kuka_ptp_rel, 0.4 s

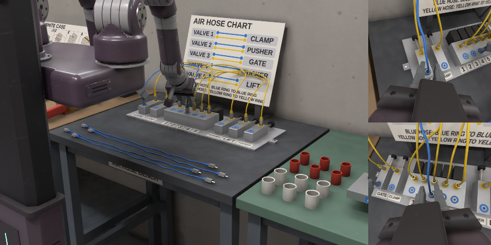R joints -23 51 50 62 3 -26 -1, 562 19 97, 64 25 -73, 36 -93 0, 24. L joints 17 65 22 85 -53 -38 10, 557 227 87, 60 -33 -72, -48 -88 1, 24. Torso joints 907. Base. Camera -731 -1020 621, 73 59 -34, 63 -78 -2

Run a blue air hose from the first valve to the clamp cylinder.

R: PTP_REL {A1 0.06, A2 -6.83, A3 3.17, A4 6.11, A5 -0.66, A6 -1.91, A7 0.08}
L: PTP_REL {A1 1.55, A2 -5.41, A3 2.68, A4 5.23, A5 2.92, A6 -0.97, A7 -4.04}
